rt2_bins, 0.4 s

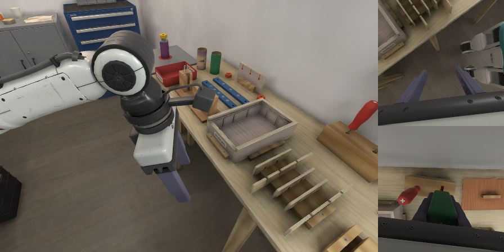R 495 -553 160, 0 -1 -100, -94 -35 0, 42. L 362 12 151, 0 -25 -97, -100 -1 1, 78. Base. Head 0 43. Camera 153 0 495, 73 0 -68, 0 -100 0

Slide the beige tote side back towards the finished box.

0 127 128 108 128 128 128 192 128 128 128 128 128 128 99 128 128 128 128 128
